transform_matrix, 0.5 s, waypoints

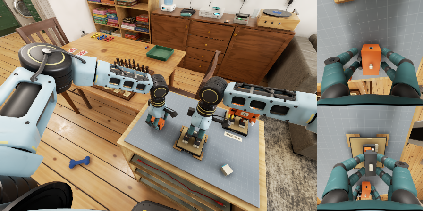R 431 -52 91, -9 3 -100, -98 17 10, 18, tips 19 -16 129, 19 18 131, -19 18 131, -19 -16 130. L 482 120 43, 0 0 -100, -94 34 0, 50, tips 19 32 131, 19 -34 131, -19 -34 131, -19 33 131. Base. Camera 128 21 576, 64 17 -75, 26 -97 0
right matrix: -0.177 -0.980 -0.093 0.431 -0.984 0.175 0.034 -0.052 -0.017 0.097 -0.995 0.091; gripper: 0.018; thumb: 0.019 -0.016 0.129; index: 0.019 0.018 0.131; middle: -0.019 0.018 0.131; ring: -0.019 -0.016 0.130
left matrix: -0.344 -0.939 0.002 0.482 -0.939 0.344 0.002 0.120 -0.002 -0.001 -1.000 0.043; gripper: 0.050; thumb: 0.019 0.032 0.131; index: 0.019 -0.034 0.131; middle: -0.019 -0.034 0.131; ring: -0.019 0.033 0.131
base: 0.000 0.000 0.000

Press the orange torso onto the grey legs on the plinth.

right matrix: -0.177 -0.979 -0.098 0.431 -0.984 0.175 0.033 -0.053 -0.015 0.103 -0.995 0.080; gripper: 0.003; thumb: 0.019 0.024 0.099; index: 0.019 -0.035 0.076; middle: -0.019 -0.035 0.076; ring: -0.019 0.034 0.077
left matrix: -0.343 -0.939 0.001 0.482 -0.939 0.343 0.002 0.121 -0.002 0.000 -1.000 0.042; gripper: 0.035; thumb: 0.019 0.027 0.131; index: 0.019 -0.024 0.131; middle: -0.019 -0.032 0.132; ring: -0.019 0.032 0.131
